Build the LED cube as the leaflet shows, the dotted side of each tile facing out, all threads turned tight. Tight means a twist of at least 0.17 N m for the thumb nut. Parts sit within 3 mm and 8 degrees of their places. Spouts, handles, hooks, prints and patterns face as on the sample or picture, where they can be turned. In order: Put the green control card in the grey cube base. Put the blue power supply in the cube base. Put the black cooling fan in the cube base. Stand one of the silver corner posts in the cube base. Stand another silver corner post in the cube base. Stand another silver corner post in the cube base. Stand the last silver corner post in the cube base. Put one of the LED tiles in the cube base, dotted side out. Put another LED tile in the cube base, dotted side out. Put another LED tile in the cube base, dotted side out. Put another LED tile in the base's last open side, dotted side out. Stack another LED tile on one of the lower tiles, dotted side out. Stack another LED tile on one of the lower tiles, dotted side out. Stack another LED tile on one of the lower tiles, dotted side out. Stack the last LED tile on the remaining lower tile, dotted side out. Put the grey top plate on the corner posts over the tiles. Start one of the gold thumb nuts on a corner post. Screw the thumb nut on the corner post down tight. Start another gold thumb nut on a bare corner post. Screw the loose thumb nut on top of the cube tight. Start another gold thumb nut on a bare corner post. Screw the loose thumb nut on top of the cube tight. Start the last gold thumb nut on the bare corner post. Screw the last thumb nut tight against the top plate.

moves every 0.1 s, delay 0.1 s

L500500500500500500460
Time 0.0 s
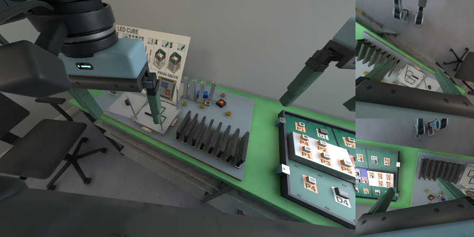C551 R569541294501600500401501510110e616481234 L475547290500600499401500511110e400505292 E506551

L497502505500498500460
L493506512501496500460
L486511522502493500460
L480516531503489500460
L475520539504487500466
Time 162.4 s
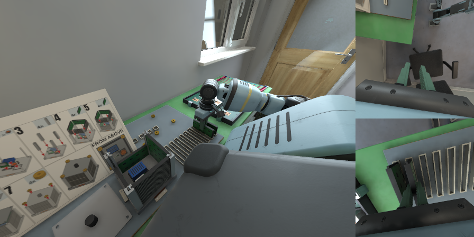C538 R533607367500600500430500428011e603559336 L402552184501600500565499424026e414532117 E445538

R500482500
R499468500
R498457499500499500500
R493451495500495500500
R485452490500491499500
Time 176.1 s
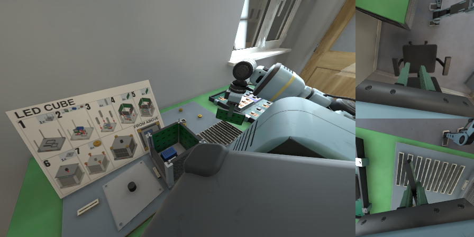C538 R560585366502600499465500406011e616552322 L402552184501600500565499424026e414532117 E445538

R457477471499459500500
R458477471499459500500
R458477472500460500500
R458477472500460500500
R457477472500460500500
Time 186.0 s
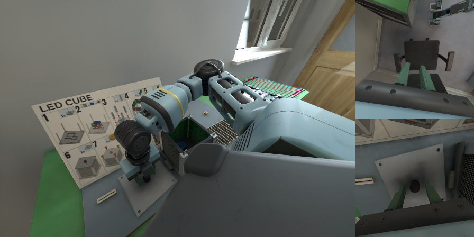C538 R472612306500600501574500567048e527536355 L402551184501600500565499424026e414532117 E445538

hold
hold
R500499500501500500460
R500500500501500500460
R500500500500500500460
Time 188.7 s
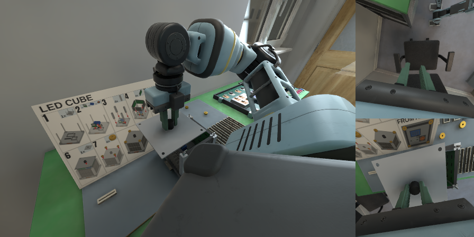C538 R499563325498600502579500561024e569527353 L402552184501600500565499424026e414532116 E445538

R536513526500503499500
R523516517
R509517507
R501511502
R500503500500501500500
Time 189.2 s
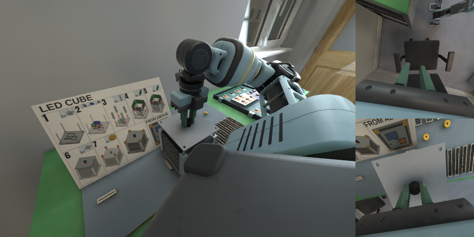C538 R510570333499600502581500559024e582536350 L402551184501600500565499424026e414532116 E445538

R500499500
R500499500
R500500500
R500505500
R500509500
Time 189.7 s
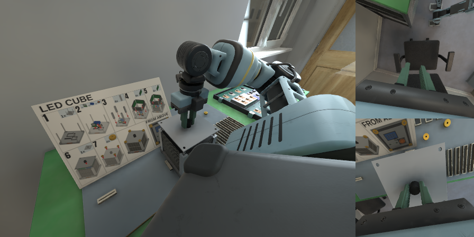C538 R510571333499600501581500558024e582536350 L402551184501600500565499424026e414532117 E445538

R500509500
R500507500
R500506500
R500505500
R500505500
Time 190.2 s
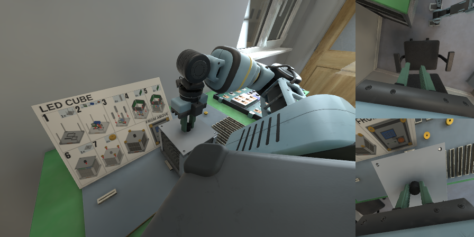C538 R510575333499600501581500558024e583538350 L402551184501600500565499424026e414532117 E445538

R500506500
R500505500
R500504500
hold
hold
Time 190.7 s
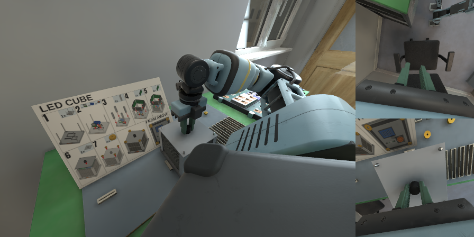C538 R510578333499600501581500558024e583538350 L402551184501600500565499424026e414532117 E445538

R500502500500500500518
hold
hold
hold
R500498500
R500492500
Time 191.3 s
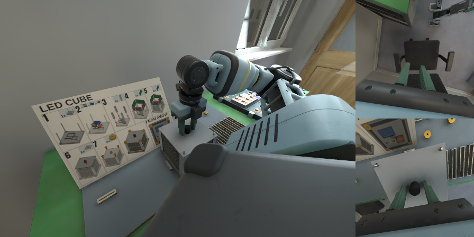C538 R510578333499600501581500558042e583538350 L402551184501600500565499424026e414532117 E445538

R500483501
R500473505500502500500
R501470511500504500503
R502486527500509500500
R503507542500515500500
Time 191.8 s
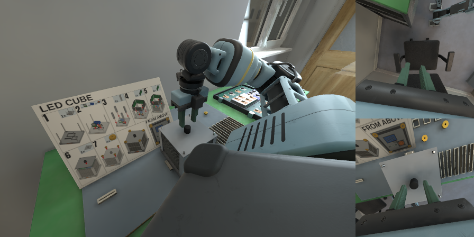C538 R510568335499600502583500556044e582536350 L402551184501600500565499424026e414532117 E445538

R504519550500518500500
R504520551500518500500
R504519550500518500500
R504520550501518500500
R504520551501518500500
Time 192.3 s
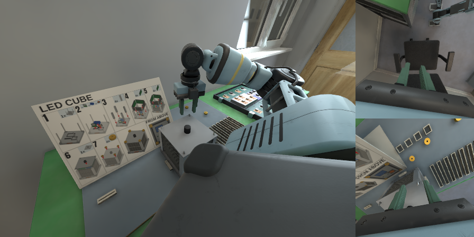C538 R512576362499600501597500525045e586540349 L402551184501600500565499424026e414532117 E445538

R503520551501518500500
R503520550500518500500
R503520550500518500500e487500507
R503520550501518500500e484500508
R503520550501517500500e479499509
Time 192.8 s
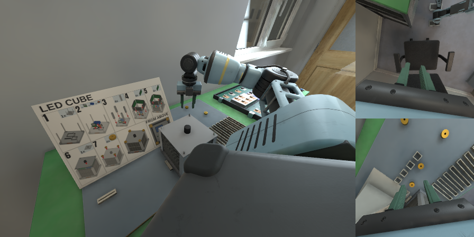C538 R514586389500600500600500492045e579539352 L402551183501600500565499424026e414532117 E445538

R502520550501517500500
R503521550501518500500
R502521549501518500500
R502522547500517500500
R502524540500514500500
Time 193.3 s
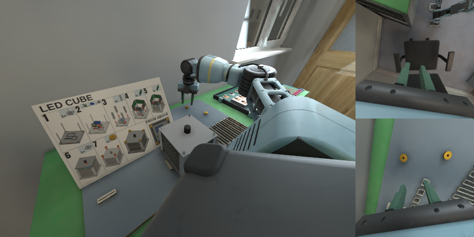C538 R516597415500600500592500460045e562539357 L402551184501600500565499424026e414532117 E445538

R501525533501512500500
R500524524501508500500
R500522514501504500500
R500515506501502500500
hold
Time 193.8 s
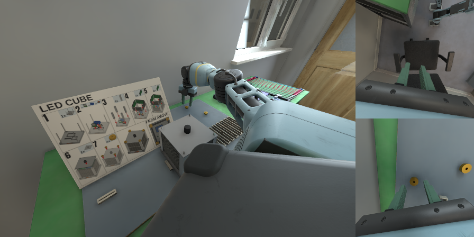C538 R517608428500600500585500447045e546545358 L402551184501600500565499424026e414532116 E445538

hold
R499500500
hold
hold
R500505500
R500510500
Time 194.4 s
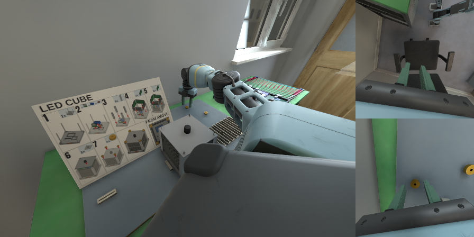C538 R517610429500600500584500446045e546545358 L402551184501600500565499424026e414532117 E445538

R500512500
R499510500
R500506500
hold
hold
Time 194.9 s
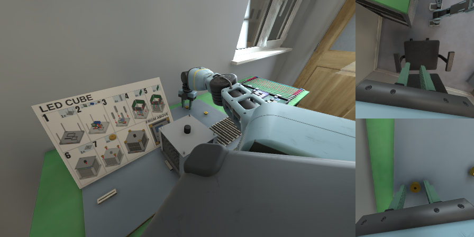C538 R516614429500600500584500446045e545547358 L402551184501600500565499424026e414532117 E445538

R500500500500500500460
R500500501500500500460
R500500500500500500460
R500500500500500500469
hold
hold
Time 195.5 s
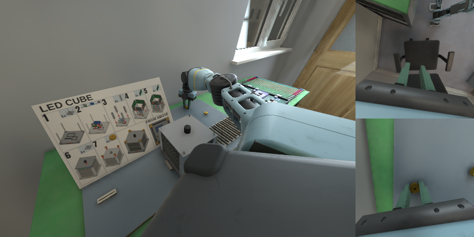C538 R517614429500600500584500446022e544548358 L402551184501600500565499424026e414532117 E445538

hold
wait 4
R500491500
R500480500
R500465500
R499454499500499500500
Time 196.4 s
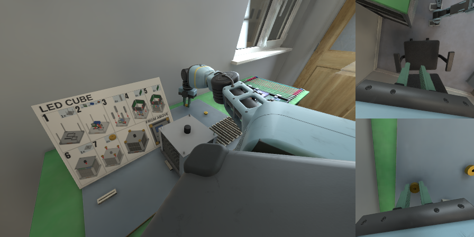C538 R517606429500600500584500446022e546544358 L402551184501600500565499424026e414532116 E445538

R498447494500496500500
R496448487500491500500
R493459476500484500500
R489470466500477500500
R486480458499472500500
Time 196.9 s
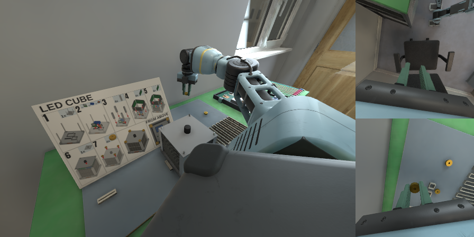C538 R514584421500600501592500462022e554533357 L402551184501600500565499424026e414532117 E445538

R483486451499467500500
R482490447499464500500
R482490446499463500500
R481490446499463500500
R481491446499463500500e508502498
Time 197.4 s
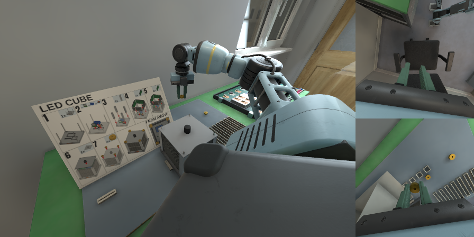C538 R504576392500600501595500530022e570532354 L402551184501600500565499424026e414532117 E445538

R481491445499463500500e504501499
R481491446499464500500e499498500
R481490446499464500500e494495501
R480491445499463500500
R480491445499463500500
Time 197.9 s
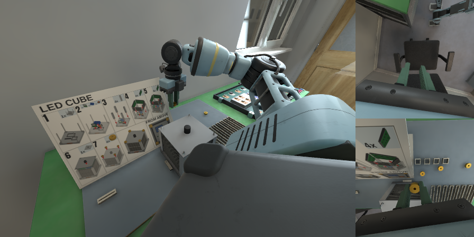C538 R495572366500600501562499579022e570531354 L402552184501600500565499424026e414532117 E445538

R480491445499463500500
R482493448499465500500
R484495453499469500500
R488502466499478500500e483497502
R493512483499488500500e491503502
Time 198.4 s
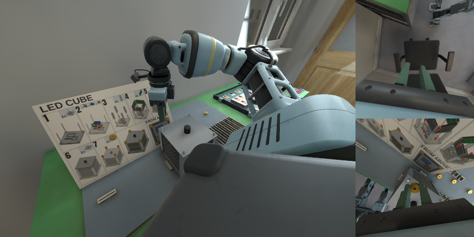C538 R486568338500600502502498600022e560525355 L402552184501600500565499424026e414532117 E445538

R497514495e497506502
Re500503501
R500501500
hold
hold
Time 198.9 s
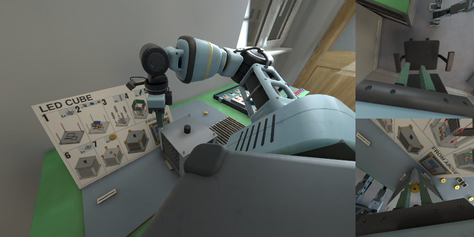C538 R485572337500600501498499600022e559526355 L402551184501600500565499424026e414532117 E445538

R500503500
R500506500
R500507500
R499506500
R499506499
